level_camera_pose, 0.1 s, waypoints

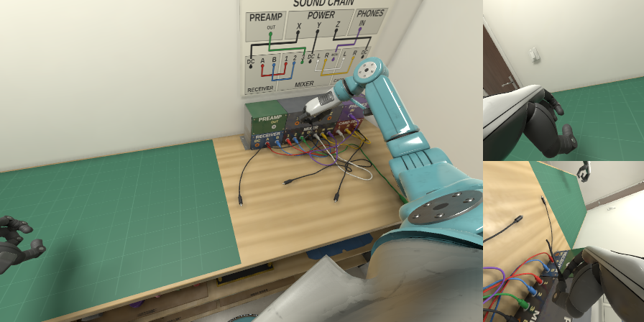R 245 361 564, -1 89 45, -99 6 -13, 2, tips 18 35 107, 18 57 109, 6 46 62. L -445 391 158, 3 88 47, 76 29 -58, 12, tips 17 -28 107, 17 -66 108, 6 -44 74. Base. Head -33 45. Camera 510, 0 71 71, 100 0 0
R561590391499589545401506487002t500500500i500500500m500500500 L389598290503588547576529442012t500500500i500500500m500500500 B500500500 E500500

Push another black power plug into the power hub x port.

R560589393488583554403501476001t500510494i502489494 L389598290503588547575529441012t499501500 E499500
